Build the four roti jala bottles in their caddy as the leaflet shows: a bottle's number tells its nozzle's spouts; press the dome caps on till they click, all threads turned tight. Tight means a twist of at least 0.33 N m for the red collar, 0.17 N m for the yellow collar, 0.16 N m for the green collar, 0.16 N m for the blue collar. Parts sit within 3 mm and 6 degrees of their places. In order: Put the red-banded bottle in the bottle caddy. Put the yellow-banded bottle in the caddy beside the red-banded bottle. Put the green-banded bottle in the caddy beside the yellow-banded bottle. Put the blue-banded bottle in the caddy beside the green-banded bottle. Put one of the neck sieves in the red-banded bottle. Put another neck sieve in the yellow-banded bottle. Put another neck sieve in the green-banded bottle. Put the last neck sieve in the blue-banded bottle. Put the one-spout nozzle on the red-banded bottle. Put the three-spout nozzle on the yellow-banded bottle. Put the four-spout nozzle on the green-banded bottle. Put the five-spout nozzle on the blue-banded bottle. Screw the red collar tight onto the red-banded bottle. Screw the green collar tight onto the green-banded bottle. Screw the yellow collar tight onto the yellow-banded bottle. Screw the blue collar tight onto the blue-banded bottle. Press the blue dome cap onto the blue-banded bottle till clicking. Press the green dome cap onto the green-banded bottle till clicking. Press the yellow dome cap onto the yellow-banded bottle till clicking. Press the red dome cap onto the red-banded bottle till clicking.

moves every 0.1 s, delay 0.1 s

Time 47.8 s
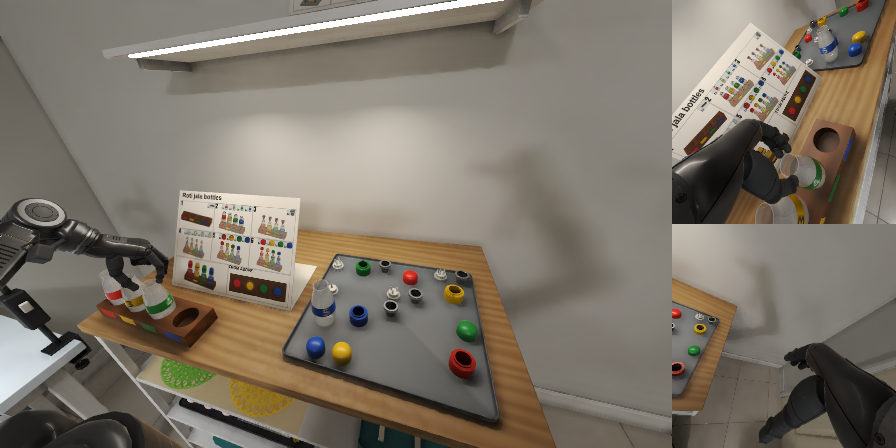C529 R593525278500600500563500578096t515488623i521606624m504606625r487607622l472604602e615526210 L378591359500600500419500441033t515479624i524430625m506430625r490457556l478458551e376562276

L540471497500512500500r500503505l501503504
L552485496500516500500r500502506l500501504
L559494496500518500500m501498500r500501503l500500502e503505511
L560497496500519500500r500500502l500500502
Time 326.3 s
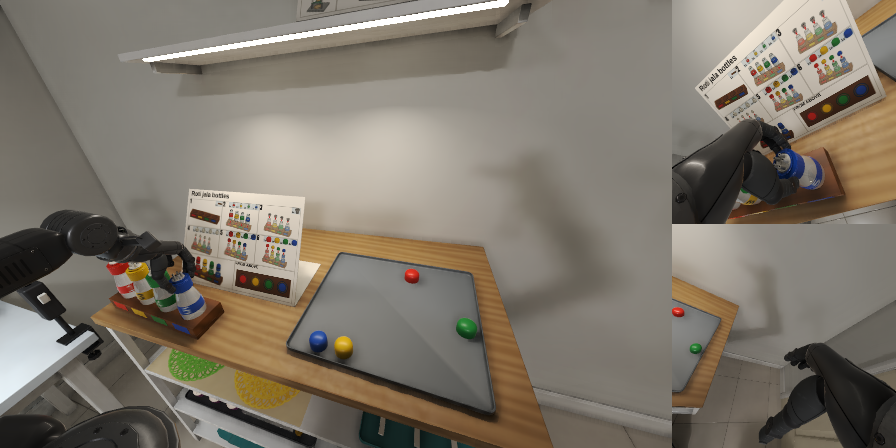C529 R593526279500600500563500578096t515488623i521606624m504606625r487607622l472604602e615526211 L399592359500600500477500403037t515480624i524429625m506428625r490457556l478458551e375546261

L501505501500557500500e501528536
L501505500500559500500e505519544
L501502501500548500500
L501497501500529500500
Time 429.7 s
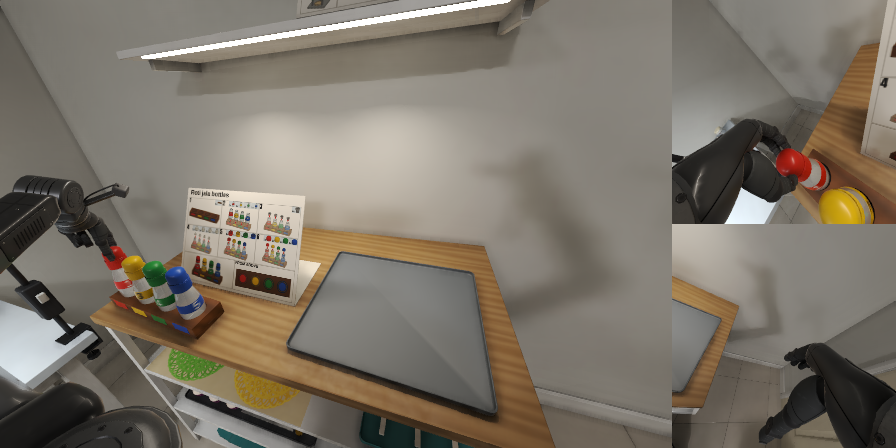C529 R594525278500600500563500578096t515488623i521606624m504606625r487607622l472604602e615526210 L342583379500600500569500427032t515477624i524428625m505431625r490457556l478458551e379548286

L501506501
L502507501
L502506500t502475493i499514497m500512496
Lt501491498i500505499m500504499
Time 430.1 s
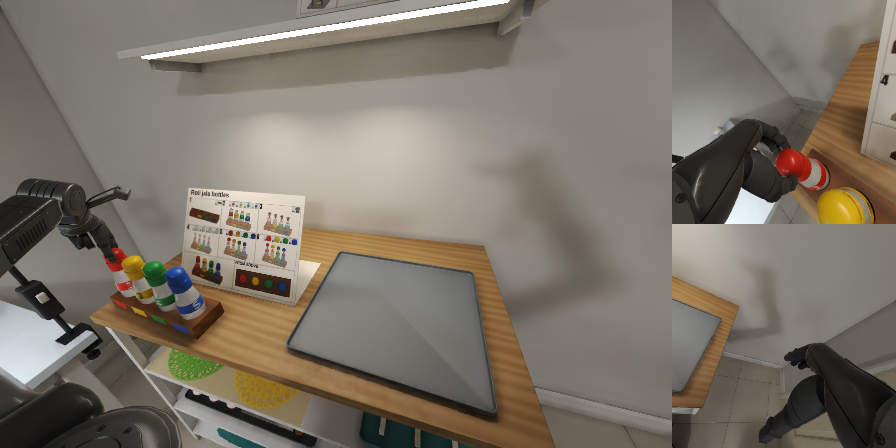C529 R594525278500600500563500578096t515488623i521606624m504606625r487607622l472604602e615526210 L342586380500600500569500427032t515477624i524428625m505431625r490457556l478458551e379548286

L501499499t500501500i500499500m500499500
Lt500501500i499498500m500499500
L501498500t500501500i499498500m500498500
Lt500501500i500498500m500498500
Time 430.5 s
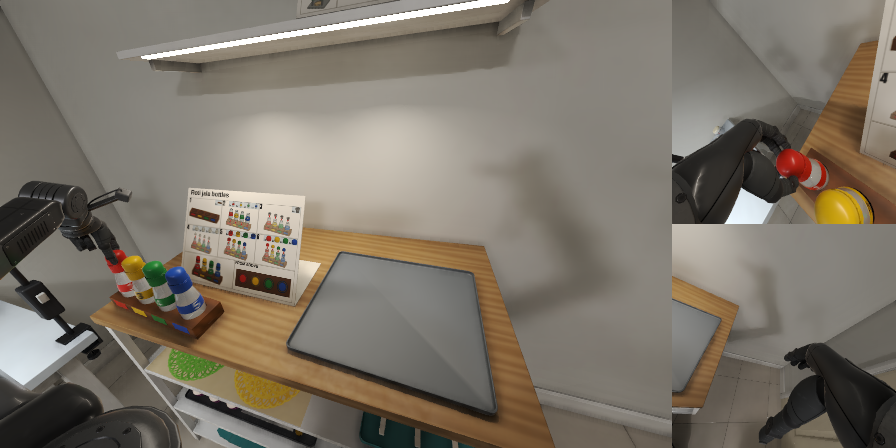C529 R594525278500600500563500578096t515488623i521606624m504606625r487607622l472604602e615526210 L342586380500600500569500427037t515479625i524426626m505429625r490457556l478458551e379548286

L501496500t500506500i500495500m500495500r500501501l500501501
L501489499t500509500i500492500m501491500r500501502
L501479499t500507500i500495500m501493500r500502506l501502505
L501465499t501503500i500499500r500501504l501501504
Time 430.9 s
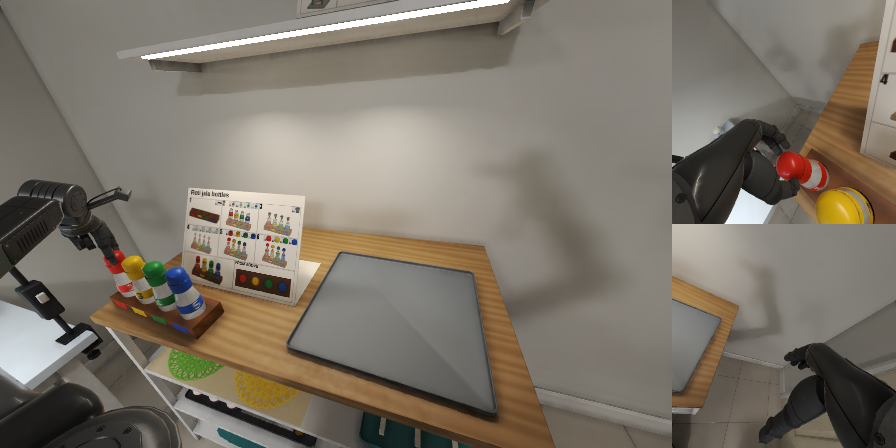C529 R593525278500600500563500578096t515488623i521606624m504606625r487607622l472604602e615526210 L342585380500600500569500427048t514485625i524421626m505423626r490458557l478459551e379548286

L501455500r500501507l501501506
L501450500r500501505
L502452500r500501503l500501503
L501462500r500500501
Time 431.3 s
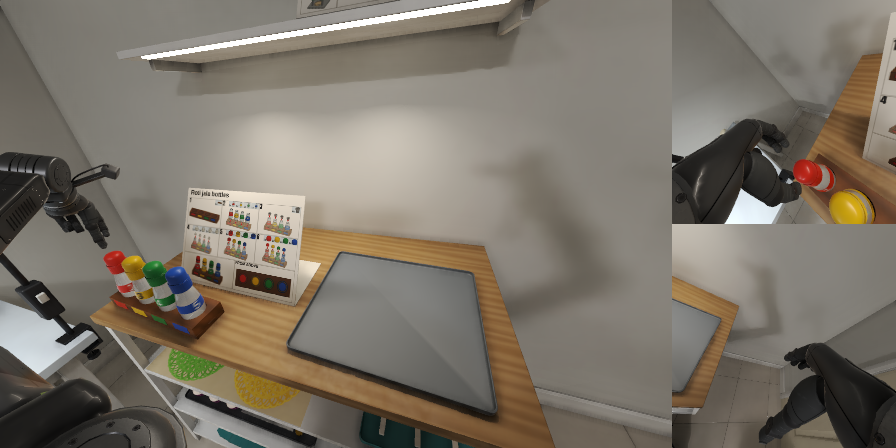C529 R594525278500600500563500578096t515488623i521606624m504606625r487607622l472604602e615526210 L342570380500600500569500427053t515488625i523419626m506419626r490459565l479461558e381545290

L502473500r500500501
L501486500
L501494499
hold
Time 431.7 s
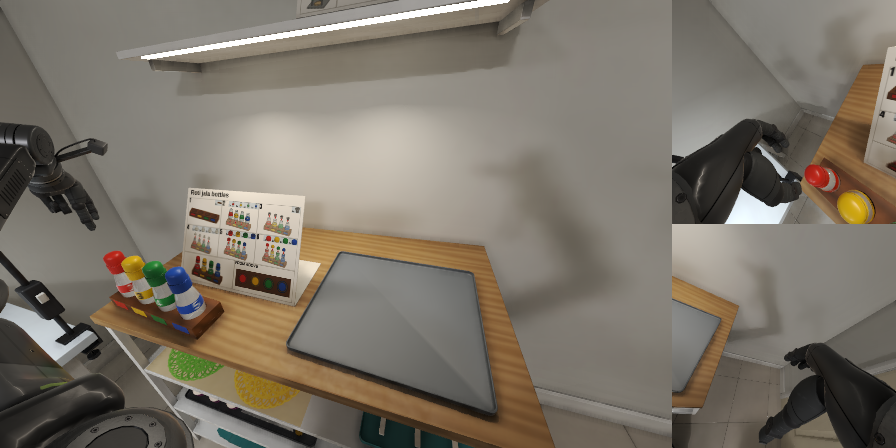C529 R593525278500600500563500578096t515488623i521606624m504606625r487607622l472604602e615526210 L342559380500600500569500427053t515488625i523419626m506419626r490460566l478461559e384541294

hold
hold
hold
hold
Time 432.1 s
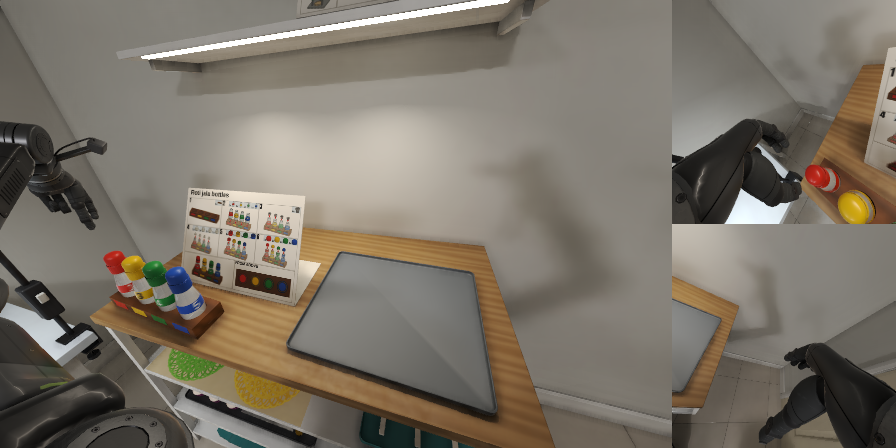C529 R593525278500600500563500578096t515488623i521606624m504606625r487607622l472604602e615526210 L342559380500600500568500427053t515488625i523419626m506419626r490460566l478461559e384541294

hold
hold
hold
hold
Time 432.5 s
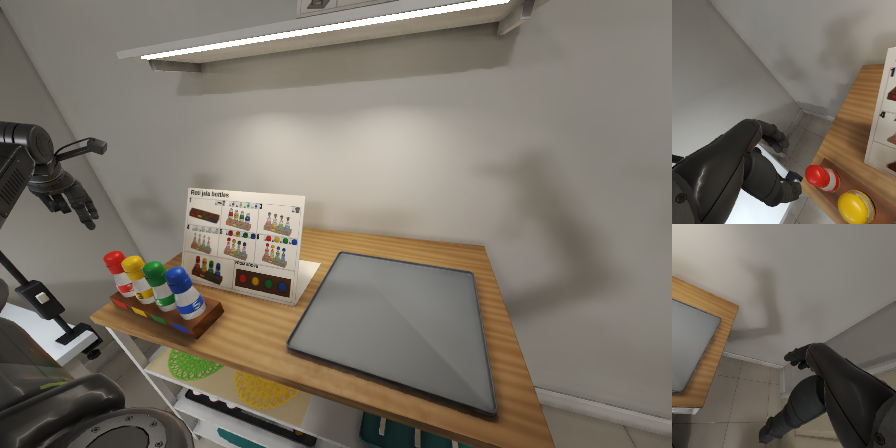C529 R593525278500600500563500578096t515488623i521606624m504606625r487607622l472604602e615526210 L342559380500600500568500427053t515488625i523419626m506419626r490460566l478461559e384541294

done
